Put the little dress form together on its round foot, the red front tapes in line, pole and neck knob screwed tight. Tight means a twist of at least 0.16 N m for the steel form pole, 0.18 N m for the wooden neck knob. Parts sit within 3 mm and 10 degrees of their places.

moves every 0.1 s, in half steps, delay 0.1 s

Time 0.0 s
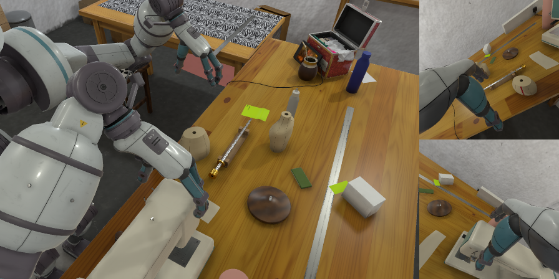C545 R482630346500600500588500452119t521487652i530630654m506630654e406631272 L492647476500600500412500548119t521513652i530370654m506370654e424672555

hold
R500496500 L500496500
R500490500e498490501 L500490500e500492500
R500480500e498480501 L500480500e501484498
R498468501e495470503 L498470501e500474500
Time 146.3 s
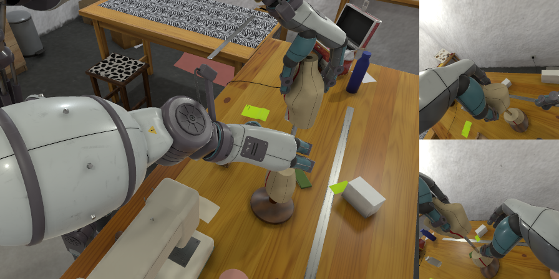C545 R536607359537564567588500452064t521516653i530600654m506600654e407543266 L555592385505600495402504481062t519494654i530412657m504411657e508543497

hold
hold
hold
hold
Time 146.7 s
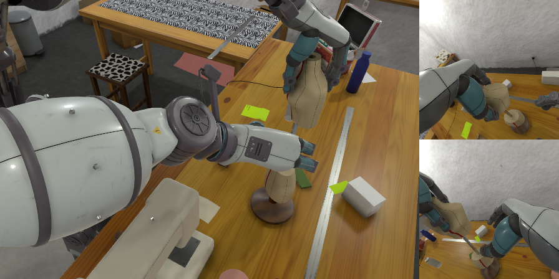C545 R537608359537564567588500452064t521516653i530600654m506600654e407543267 L555592385505600495402504481062t519494654i530412657m504411657e508543497

L502502501
L502500499
L502494501
L500492500
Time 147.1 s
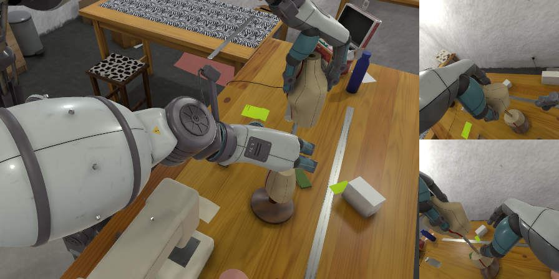C545 R537608359537564567588500452064t521516653i530600654m506600654e407543267 L555592385505600495402504481062t519494654i530412657m504411657e508543497

L498494501501500504500
L498498501500502508500
L501500502499502510500
L503502503501502511500t502457495m502518495
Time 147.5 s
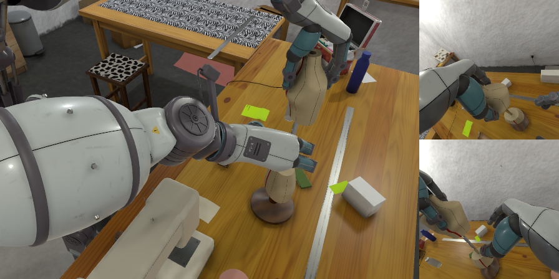C545 R537608359537564567588500452064t521516653i530600654m506600654e407543267 L555590385500600495402499482062t519494654i530412657m504411657e508543497

L503502503501504511500
L501502502501504511500
L499500502500502508500
L499500502500500506500
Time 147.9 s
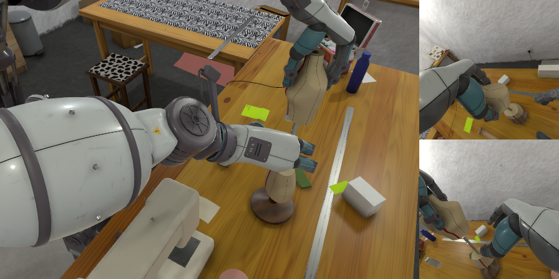C545 R537608359537564567588500452064t521516653i530600654m506600654e407543267 L555591386494600496402493484062t519494654i531412657m505411658e508543497

hold
hold
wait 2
L500502500
L502504501501502502500
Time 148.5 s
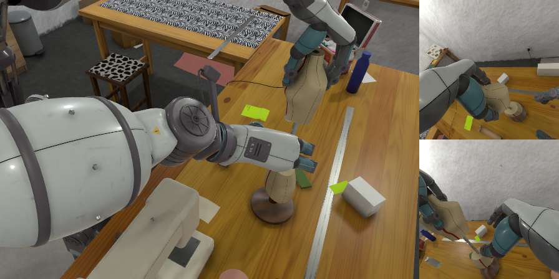C545 R537608359537564567588500452064t521516653i530600654m506600654e407543267 L555591386492600496402491483062t519494654i531412657m505411658e508544497

L502508499
L502510499502500501500
L502514499
L502516501
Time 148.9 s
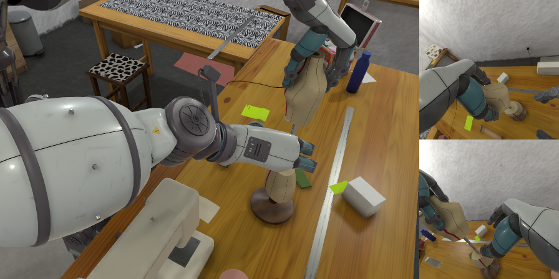C545 R537608359537564567588500452064t521516653i530600654m506600654e407543267 L555593386491600498402491484062t519494654i531412657m505411658e508545496

L500518500e499504502
L499520502e499504502
L499522502e499508502
L500526500e502514501
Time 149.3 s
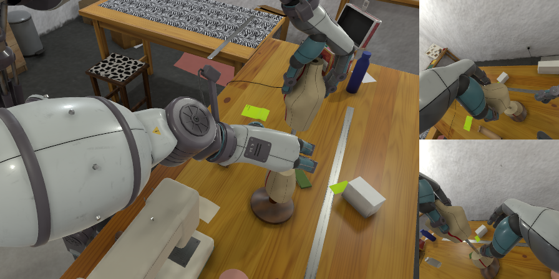C545 R537608359537564567588500452064t521516653i530600654m506600654e407543267 L556596386491600498402491484062t519494654i531412657m505411658e508545496

L501522498e502512501
L500518500e502508501
L500508500
hold
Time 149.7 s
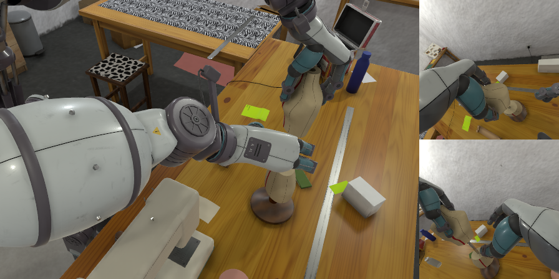C545 R537608359537564567588500452064t521516653i530600654m506600654e407543267 L556601386491600498402491484062t519494654i531412657m505411658e508548496

hold
hold
L500506500
L500514500
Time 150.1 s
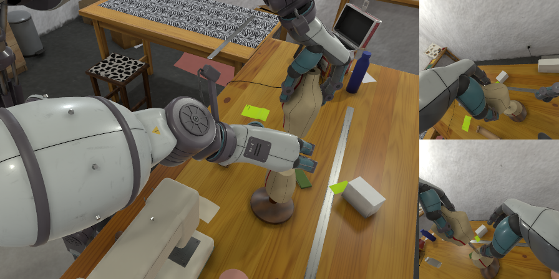C545 R537608359537564567588500452064t521516653i530600654m506600654e407543267 L555601386491600498402491484062t519494654i531412657m505411658e508548496

L500520500
L500522500
L499524502500498500500
L498526501
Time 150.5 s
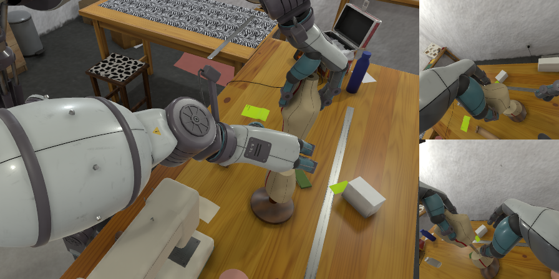C545 R537608359537564567588500452064t521516653i530600654m506600654e407543267 L555606386491600498402491484062t519494654i531412657m505411658e509551497

L500522500
L500516500
L500508500
hold
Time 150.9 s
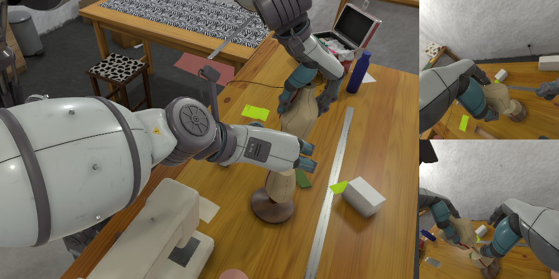C545 R537608359537564567588500452064t521516653i530600654m506600654e407543267 L555610386491600498402491483062t519494654i531412657m505411658e509553497

hold
hold
L500510500
L500522500e500506500
L500534500e500512500
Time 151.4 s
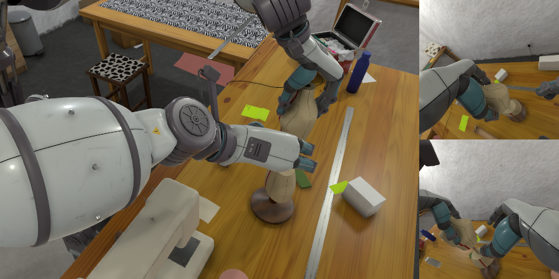C545 R537608359537564567588500452064t521516653i530600654m506600654e407543267 L555611386491600498402491483062t519494654i531412657m505411658e509554497

L500538500e500516500
L500544500e501522498
L500546500e501522498
L500544500
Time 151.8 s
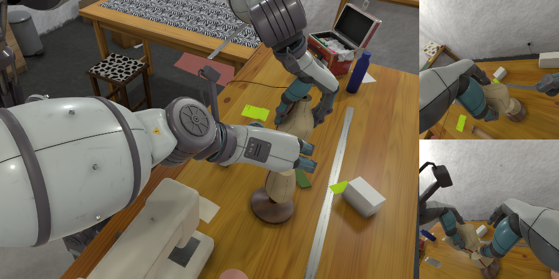C545 R537609359537564567588500452064t521516653i530600654m506600654e407543267 L555619386491600498402490483062t519494654i531412657m505411658e509557496

L500544500
L500542500
L500540500
L500534500
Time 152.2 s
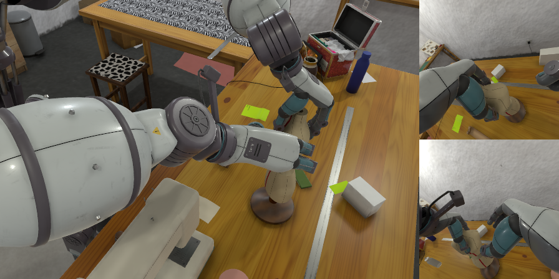C545 R537608359537564567588500452064t521516653i530600654m506600654e407543267 L555630386491600498402490483062t519494654i531412657m505411658e509563496

L500526500
L500516500
L500512500e501500498
L500506500
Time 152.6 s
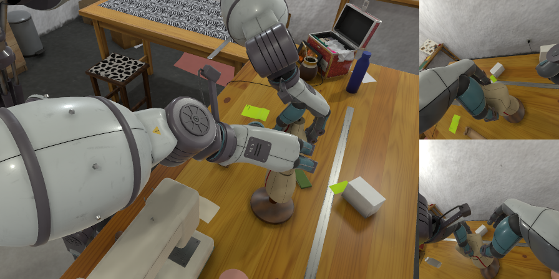C545 R537608359537564567588500452064t521516653i530600654m506600654e407543267 L555635386491600498402490483062t519494654i531412657m505411658e509565496

hold
hold
L500500500t502461497i499518497m501516496
Lt501477500i500504500m501508497
Lt501496502i501481501m501489500
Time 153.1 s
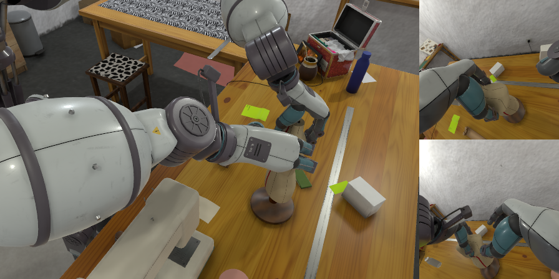C545 R537608359537564567588500452064t521516653i530600654m506600654e407543267 L555635386491600498402491483063t519494654i531411658m505410658e509565496

Lt502510500i502471499m501470498
Lt502518498i502470498m502464497
Lt502517497i502480496m503474497
Lt501511498i501486497m503487498
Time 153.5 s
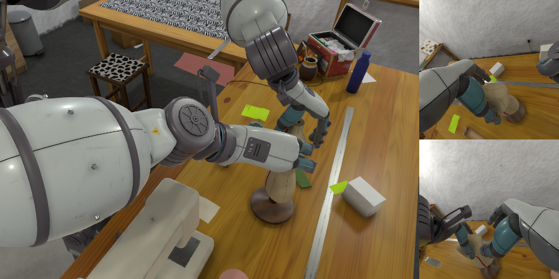C545 R537609359537564567588501452064t521516653i530600654m506600654e407543267 L555636386491600498402490483112t521509653i533378656m507375655e509565496

Lm502495499
hold
Lt500501500
L500496500t500497501i500503500m500503500
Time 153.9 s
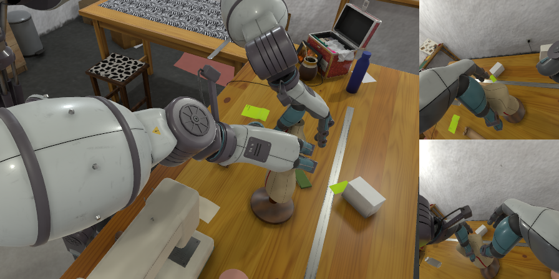C545 R537608359537564567588500452064t521516653i530600654m506600654e407543267 L555635386491600498402491483119t521514652i533372654m509370654e509565496

L500486500t500494501i500507500m500507500
L500470500t500490501i500509500m500510500
L500450500t500490500i500508499m500511500
L498430501t500490500i500507499m500511500e499462502
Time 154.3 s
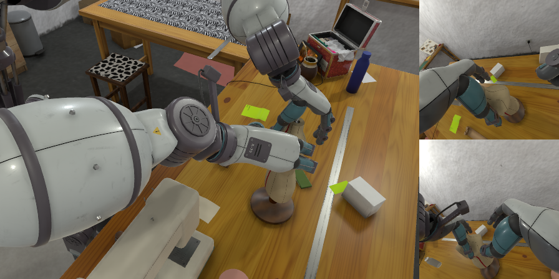C545 R537608359537564567588500452064t521516653i530600654m506600654e407543267 L555630386491600498402490483101t522503653i533383655m509381654e509563496

L498414499t500490500i500509500m500511500e499452502
L495410503t500489500i500510500m500510500e499452504
L492416508500502500500t500489500i500510500m500510500e497458510
L478438521500508500500t500489500i500510500m500511500e494468529
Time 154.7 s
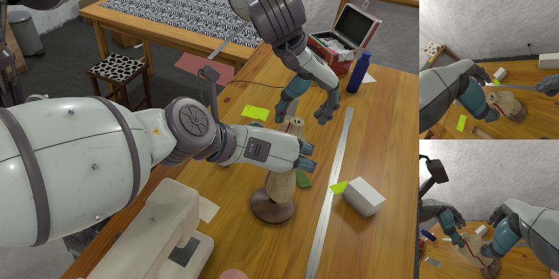C545 R537609359537564567588501452064t521516653i530600654m506600654e407543267 L554612387491600497402491484075t521490653i533395655m509394654e508553498

L458472540500514500500t500490500i501510500m500511500e489486557
L436510559500520500500t500497500i500505500m500505500e484506581
L423532570500524500500t500498500i500504500m500503500e478518596
L414544572500528500500t500497500e472524600
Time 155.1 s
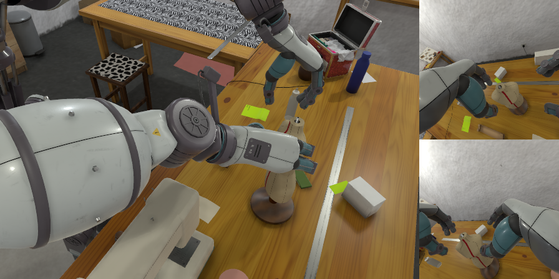C545 R537609359537564567588500452064t521516653i530600654m506600654e407543267 L542611397492600499400492497059t522482653i533403655m509403655e505553513

L411550567500530500500t500499500i500501500e467526597
L411552561500530500500t500494499i500504499m500504499e464528592
L408554556499530502500t499500500i500501500m500501500e462528587
L405558553499532502500t500499500i500499500e461530581
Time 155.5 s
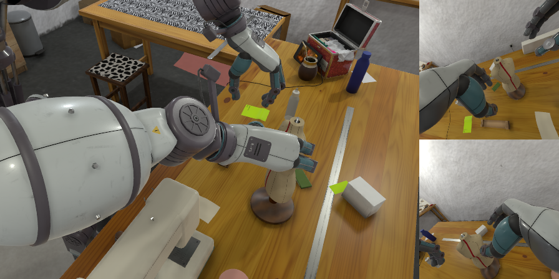C545 R537608359537564567588500452064t521516653i530600654m506600654e407543267 L523621411493600500402493519051t521478653i533407654m509406654e498558532

L404558546500534500500e461532574
L405560538498536499500m500499500e461532566
L405562530498536501500e464532556
L404566517499538502500e472534542
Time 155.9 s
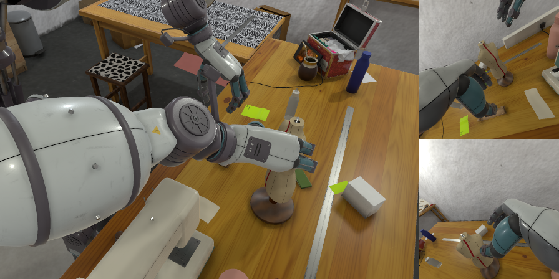C545 R537608359537564567588500452064t521516653i530600654m506600654e407543267 L503633419494600500410495543054t521479653i533405654m509405654e490565546

L403566505500538500500e480538526
L405566491498540499500e489538509
L407570477498540499500e500544492
L413568464498540499500e512548470
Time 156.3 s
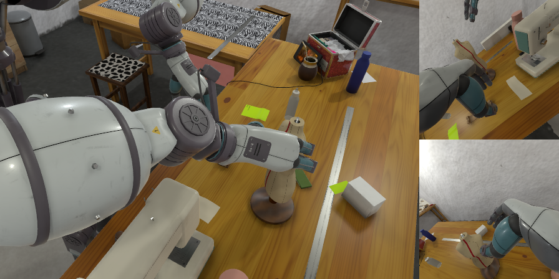C545 R537609359537564567588501452064t521516653i530600654m506600654e407543267 L483647418496600501426496567054t521479653i533405654m509405654e488574548

L418564451498540499500e521548452
L423566440500538500500e530550436
L430562429498536499500e534552420
L435558420498536499500e535550410
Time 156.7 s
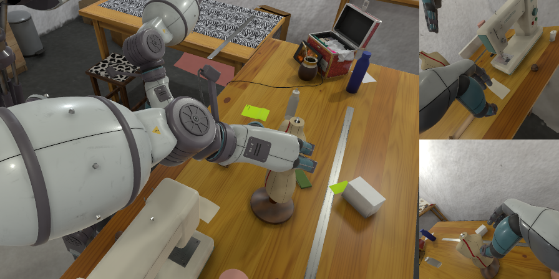C545 R537608359537564567588500452064t521516653i530600654m506600654e407543267 L466660406497600502447497585054t521479653i533405654m509405654e494584535

L438558415498534499500e533550401
L444552408498532499500e529544394
L447552405498532499500e524542388
L450550401498530499500e521538385
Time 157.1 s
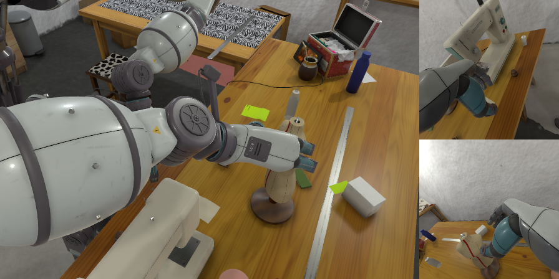C545 R537608359537564567588500452064t521516653i530600654m506600654e407543267 L454672387498600502470498595054t521479653i533405654m509405654e501593512

L455548399498528499500e515534384
L460546398498528499500e509528384
L463544399496526499500e504522387
L470536411496522499500
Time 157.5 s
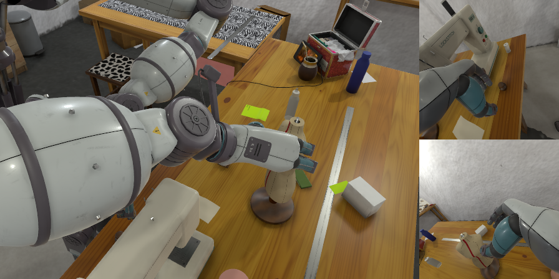C545 R537608359537564567588500452064t521516653i530600654m506600654e407543267 L444682366500600501490499599054t521479653i533405654m509405654e503599487

L479526434498516499500
L490514462
L498506485498502499500
hold
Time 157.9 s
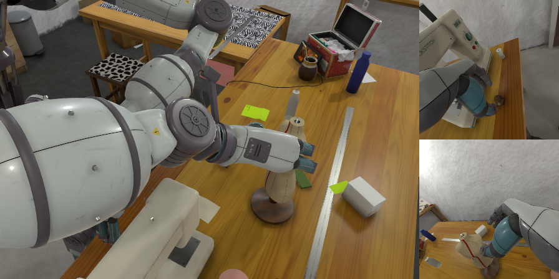C545 R537608358537564567588500452064t521516653i530600654m506600654e407543267 L441685357500600501497499600054t521479653i533405654m509405654e503601477

hold
hold
L498506499t500497500i500503500m500503500
L498516501499500502500t500493500i500507500m500507500
